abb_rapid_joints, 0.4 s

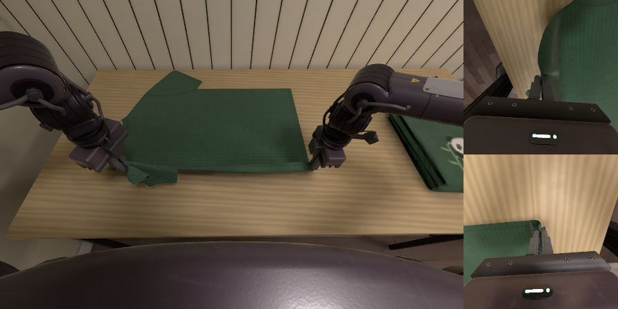R joints 103 58 -116 114 -74 0 54, 419 -260 73, 0 0 -100, -100 0 0, 4. L joints 125 69 -122 128 -84 10 39, 368 285 157, -1 0 -100, 95 -30 -1, 4. Torso joints 707. Base. Head 0 58. Camera 124 0 603, 53 0 -85, 0 -100 0
T_ROB_R: MoveAbsJ [103.1,58.4,-116.1,114.3,-73.6,0.3,54.2], vmax, fine, tool0;
T_ROB_R: g_MoveTo 4.2;
T_ROB_L: MoveAbsJ [125.1,69.1,-122.2,128.2,-83.6,10.3,38.7], vmax, fine, tool0;
T_ROB_L: g_MoveTo 3.7;
Set_torso [706.7];
Set_base [0.0,0.0,0.0];
Set_head [-0.1,58.0];

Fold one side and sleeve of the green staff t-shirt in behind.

T_ROB_R: MoveAbsJ [103.4,56.1,-115.4,110.4,-74.0,2.1,52.8], vmax, fine, tool0;
T_ROB_R: g_MoveTo 3.1;
T_ROB_L: MoveAbsJ [126.6,61.4,-124.7,118.3,-80.6,14.0,46.1], vmax, fine, tool0;
T_ROB_L: g_MoveTo 2.6;
Set_head [-0.3,57.9];
